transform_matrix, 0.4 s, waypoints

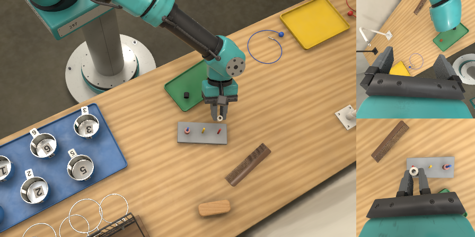R 760 -17 99, 54 -34 -77, -54 -84 0, 16. L 602 185 369, 62 -20 -76, -72 -52 -46, 94. Camera 926 -385 998, -24 27 -93, 63 77 7
right matrix: 0.648 -0.535 0.541 0.760 -0.410 -0.845 -0.344 -0.017 0.642 0.001 -0.767 0.099; gripper: 0.016
left matrix: 0.299 -0.724 0.621 0.602 -0.832 -0.517 -0.201 0.185 0.467 -0.457 -0.757 0.369; gripper: 0.094

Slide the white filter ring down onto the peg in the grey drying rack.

right matrix: 0.513 -0.672 0.535 0.778 -0.453 -0.741 -0.496 -0.017 0.729 0.012 -0.684 0.078; gripper: 0.010
